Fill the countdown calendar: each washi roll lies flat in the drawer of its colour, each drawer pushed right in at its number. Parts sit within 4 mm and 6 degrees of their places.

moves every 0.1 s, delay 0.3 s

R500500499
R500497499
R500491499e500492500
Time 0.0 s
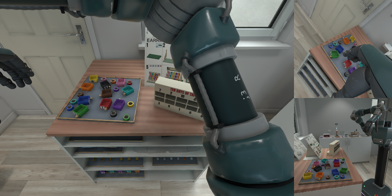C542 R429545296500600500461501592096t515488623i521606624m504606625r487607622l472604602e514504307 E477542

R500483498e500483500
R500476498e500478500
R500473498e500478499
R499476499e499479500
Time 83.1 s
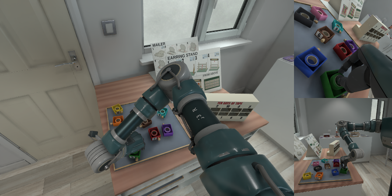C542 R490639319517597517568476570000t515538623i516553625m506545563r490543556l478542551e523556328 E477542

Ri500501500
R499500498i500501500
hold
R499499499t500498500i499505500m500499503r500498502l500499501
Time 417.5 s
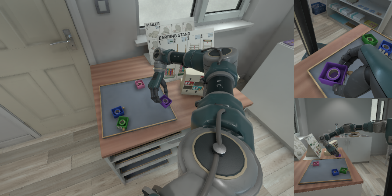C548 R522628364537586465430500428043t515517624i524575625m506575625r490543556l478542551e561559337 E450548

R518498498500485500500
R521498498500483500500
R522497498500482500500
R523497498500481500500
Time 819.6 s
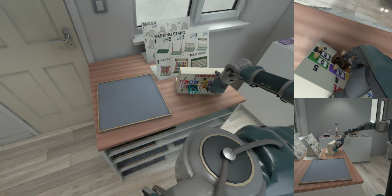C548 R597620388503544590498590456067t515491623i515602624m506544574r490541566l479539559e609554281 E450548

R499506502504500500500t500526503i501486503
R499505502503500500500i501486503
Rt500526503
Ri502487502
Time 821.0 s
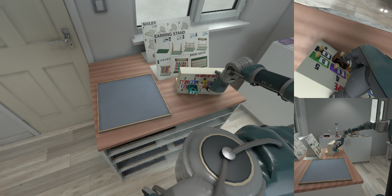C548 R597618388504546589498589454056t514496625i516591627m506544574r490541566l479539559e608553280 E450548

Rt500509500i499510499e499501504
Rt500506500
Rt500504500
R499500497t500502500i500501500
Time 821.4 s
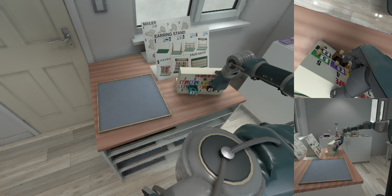C548 R596616388503551586498586449048t515505626i516592626m506544574r490541566l479539559e608551281 E450548

R499498494t501500500
R498494490t501499500
R498491487499499499500t501497500
R499491487497496498500t500499499i500497500
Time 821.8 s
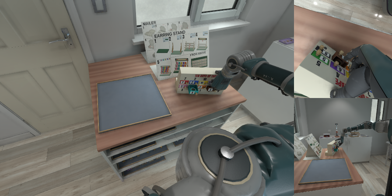C548 R597615387504551586498586449051t514505626i515597626m506544574r490541566l479539559e608551281 E450548

R500496491495492496500t500504499i500491500
R500501496493489494500t500506499i500490500e498497508
R500503499491487493500t500508499i500491499e497498513
R500504499491486492500t500509500i500490500
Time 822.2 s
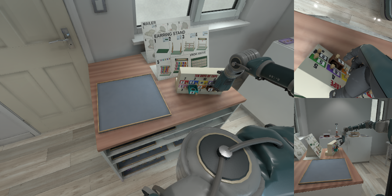C548 R596613382501554584502584446051t515503625i515595626m506544574r490541566l479539559e609549278 E450548

R501505499491486491500t500510500i500489500
R501505499492486491500t500510500i500488500
R500505500492486491500t500509500i500488500
R501505499493486490500t500509500i500494500
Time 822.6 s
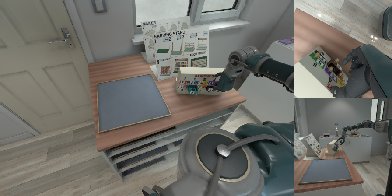C548 R597615381492564577522576439034t515514625i515581626m506544574r490541566l479539559e608547280 E450548

R500505499494486489500t500503500i500495500
R500505499494487488500t500504500e496498511
R499505499494487488500t500503499i500493499
R500506499495487488500t500501500i500499500
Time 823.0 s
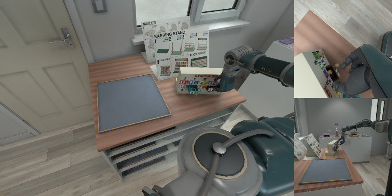C548 R597618380487573567544565438017t515525625i515569626m506544574r490541566l479539559e606544286 E450548

R500506499496487488500t499500500
R500506499497487487500
R500506498498487487500
R499506498499487487500
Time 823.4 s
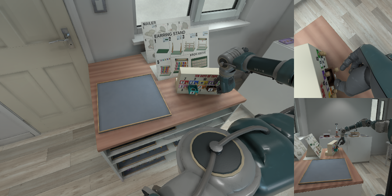C548 R598620380488581558566550444013t515527624i515565625m506544574r490541566l479539559e604542289 E450548

R499506498500487487500
R499507498501487486500
R500507497502488486500e498498504
R500507497503488487500e498500504
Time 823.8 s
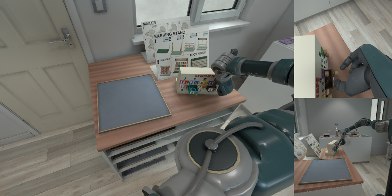C548 R598623379492584554583535457014t515527624i515566626m506544574r490541566l479539559e603540292 E450548

R501507497503488487500e498499504
R500508497504488487500e498500505
R500508497506488487500
R500508497506489489500
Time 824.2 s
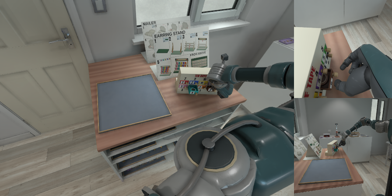C548 R599626378499583556595519475014t515527624i515566626m506544574r490541566l479539559e602538294 E450548

R500506497505491491500
R499503498504494494500
R499501499
hold
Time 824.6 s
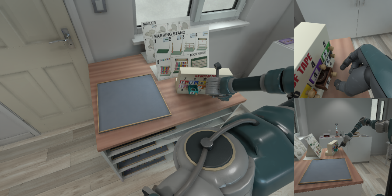C548 R600630378503579562600503492014t515527624i515566626m506544574r490541566l479539559e601538295 E450548

R499500500500500500500
hold
hold
R499499500
R499500502
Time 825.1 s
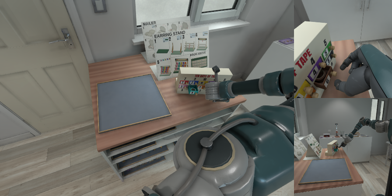C548 R600631378503577564600500496014t515527624i515566626m506544574r490541566l479539559e601538296 E450548

R499502505
R499503507
R499502507
R499502506t500505500i500495500
R499501504i500494500
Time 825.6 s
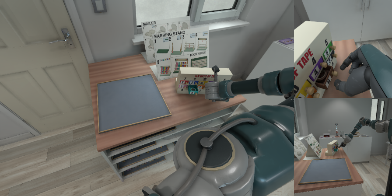C548 R600631379503577564600500496014t515527624i515566626m506544574r490541566l479539559e601539297 E450548

R500500502t500505500i500494500
Rt500505500i500494500
Rt500505500i500494500
Rt500505500i501493500
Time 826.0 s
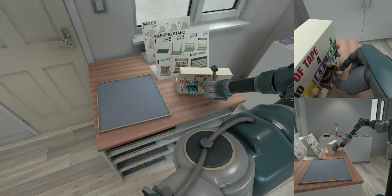C548 R600632381503577564600500496008t515530625i516563626m506544574r490541566l479539559e600540299 E450548

Rt500501500i500497499
Rt501509497i502488496m500500499
Rt502520492i504479490m500500497r500500497l500500498
Rt504529487i506471485
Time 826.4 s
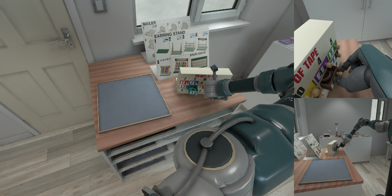C548 R600632382503577564600500496001t515535625i516558627m506544574r490541566l479539559e600540299 E450548

Rm500500497r500500497l501500497
Rm500500497r500500497
Rm500500497l501501498
Rm500500497r500500497l500500498
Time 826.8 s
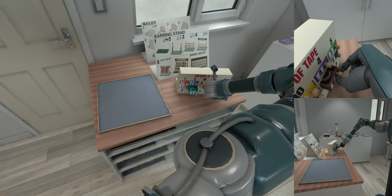C548 R600632382503577564600500496000t515536624i517556626m506544572r490541563l479540558e600540299 E450548

R498499498
R498499497m500500497r500501497l500500498
R499499496
R499500494m500500497r499501498l500501498
R499499493
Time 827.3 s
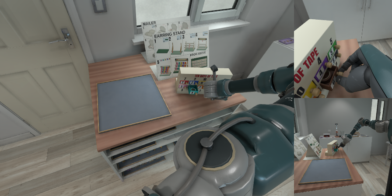C548 R600632382503577564600499496000t515536624i516556626m506544567r490540559l479540554e600540299 E450548

R500499493m500501498r500501499
R501499493t502527488m500501498r500501499l500501499
R501499492
R500499492
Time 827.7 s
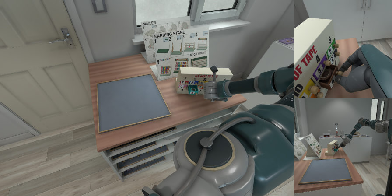C548 R599633380503577564600500496000t516537624i516556626m506544564r490541557l478541552e600539298 E450548

R500499492
R500499493
R500500493
R500500493
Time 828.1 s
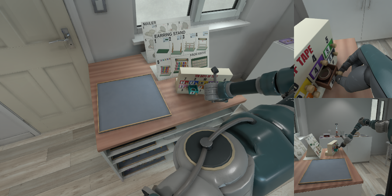C548 R599632378503577564600500496000t516537624i516556626m506545563r490542556l478542551e600539297 E450548

R500500493
R500499493
R501499494
hold
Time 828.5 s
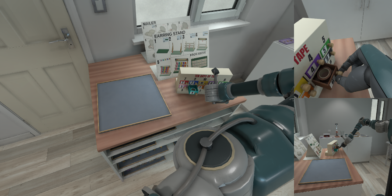C548 R599633376503577564600500496000t516537624i516555626m506545563r490542556l478542551e601538296 E450548

hold
hold
Rt500517494i503482493
Rt500503499i500497499
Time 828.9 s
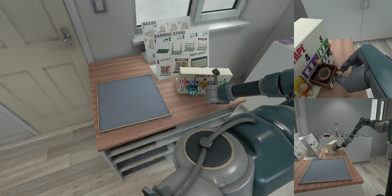C548 R599632375503577564600500496000t516537624i516555626m506545563r490542556l478542551e601538296 E450548

Rt500499500i500501500
Rt500499500i500501500
Rt500499500i500501500
Rt500499499i500502499
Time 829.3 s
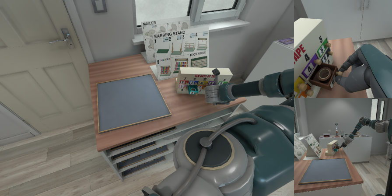C548 R599632375503577564600500496001t516535624i516557626m506545563r490542556l478542551e601538296 E450548

Rt500494499i499508499m500499503r500499502l500499501
Rt499491500i499508500m500499504r500499504l501497503
Rt499494500m500499508l501498505
Rt500499500m500500505r500499506
Rt500501500m500501504l500500502
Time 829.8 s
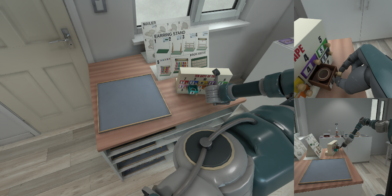C548 R600632375503577564600500496006t516532624i516560625m506545563r490542557l478541551e601538296 E450548

Rm500500502r500499505l500500502
R498498499m500500502r500500502
R498494498m500500502r500500502l500500502
R499489497m500500502e503498492
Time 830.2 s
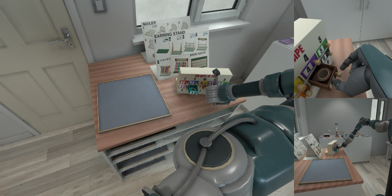C548 R600632375503577564600500496014t515527624i515566626m506544570r490540563l479539556e601538296 E450548

R500484496l501500502
R501483498498501502500t500496500i500504499m500500502
R503488502493502505500t500490500i500510499
R504493507490503507500t500486500i500515500
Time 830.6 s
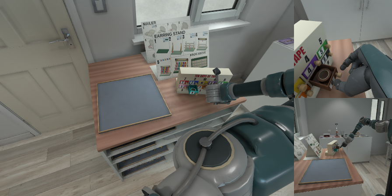C548 R599630374503577564600500496013t515527624i515566626m507544573r490540566l478539558e602537294 E450548

R504496509489504509500t500489500
R505496510489504509500
R505496510489504509500
R504497508490503508500
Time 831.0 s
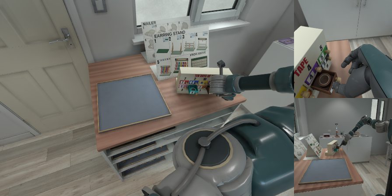C548 R601625375500582557600505493027t515518624i515576625m507544575r490540566l479539560e602533291 E450548

R503498506493502506500
R501498503496502504500
R499499501498501502500
hold
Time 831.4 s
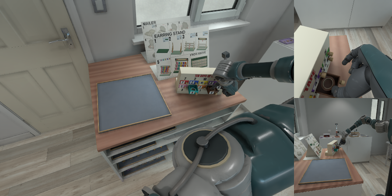C548 R603624378492590544598516485036t515512624i515582625m507544575r490540566l479539560e601532293 E450548

hold
R501505503
R503510506e499510508
R503512506
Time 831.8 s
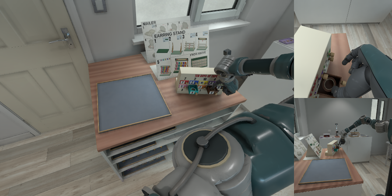C548 R603624379489591540597519483036t515512624i515582625m507544575r490540566l479539560e600533294 E450548

R503511504
R503511503
R503510503
R501507504
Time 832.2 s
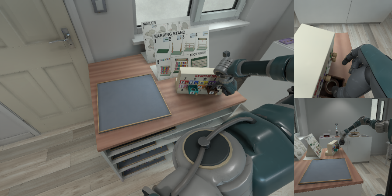C548 R604628381489591540597519483036t515512624i515582625m507544575r490540566l479539560e600535296 E450548

R500503504
R499501504
R497500503
R497498501
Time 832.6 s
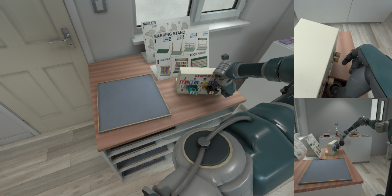C548 R606632383489591540597519483036t515512624i515582625m507544575r490540566l479539560e599537300 E450548

R498495498
R497489495
R494484493500501500500
R492482491499505501500
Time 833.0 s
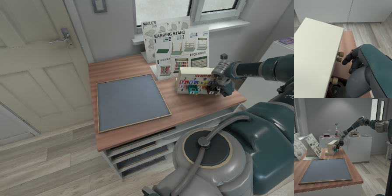C548 R605632385489591540597519483036t515512624i515582625m507544575r490540566l479539560e598538301 E450548

R491482492499509502500
R492484493499512503500
R493485494498513504500e501504500
R494489496498511504500
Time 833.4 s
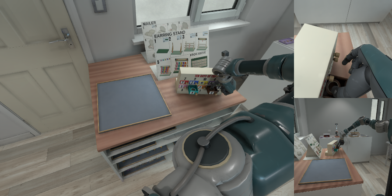C548 R603627382490591540596519480036t515512624i515582625m507544575r490540566l479539560e599535298 E450548

R496493497499507502500
R498497498
R499498499500501500500
hold
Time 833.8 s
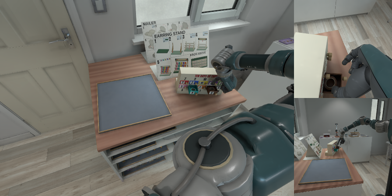C548 R601621380492591540590523464036t515512624i515582625m507544575r490540566l479539560e600535297 E450548

hold
R499498498500502502500t500498500i500502500
R500495496500506504500t500492500i500508500
R501491493500511507500t500487500i500513500
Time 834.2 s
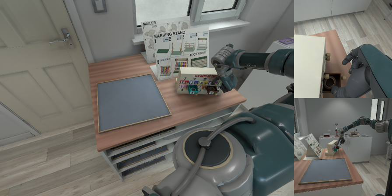C548 R601620380493592540589524461036t515512624i515582625m507544575r490540566l479539560e600535297 E450548

R501488492501514509500t500483500i500515500
R501487491501515510500i500512500
R501487491501515510500
R501487491502516509500
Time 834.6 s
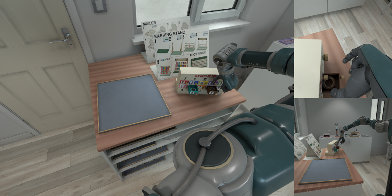C548 R601618378491591540584529454048t515504624i515590626m507544575r490540566l479539560e601535296 E450548

R500488493503516509500e505505490
R498489496504516509500
R496492499504516509500
R494495503504516509500
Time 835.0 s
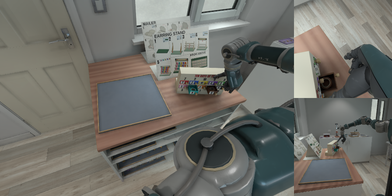C548 R602613375488589545567540438065t515492624i515600625m507544575r490540566l479539560e602535291 E450548

R493499506505516508500
R493503508506516507500
R493506509506516507500
R493507509507516507500
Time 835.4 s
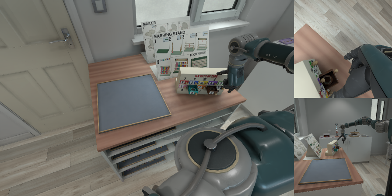C548 R601609375488584553544552427065t515492624i515600625m507544575r490540566l479539560e604537289 E450548

R493507509507516507500e501512503
R493507509507516506500
R493508508507515505500
R494506506506511504500
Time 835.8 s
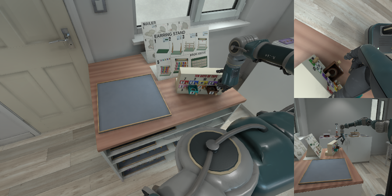C548 R598611379493578562521562424065t515492624i515600625m507544575r490540566l479539560e604539290 E450548

R496503504504507502500
R498501501502504501500
hold
hold
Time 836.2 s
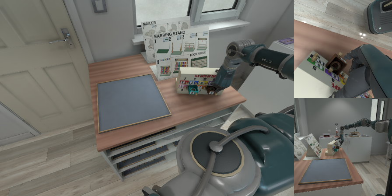C548 R596614383501572570500570428065t515492624i515600625m507544575r490540566l479539560e604542290 E450548

hold
R499502500501500500500
R499506500502500500500
R499510500503500499500
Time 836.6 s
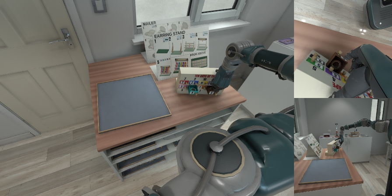C548 R596615384503570571497571430065t515492624i515600625m507544575r490540566l479539560e604542290 E450548

R499512498504500499500
R499513498504500500500
R499513498504499500500
R499512499503499500500t500508503
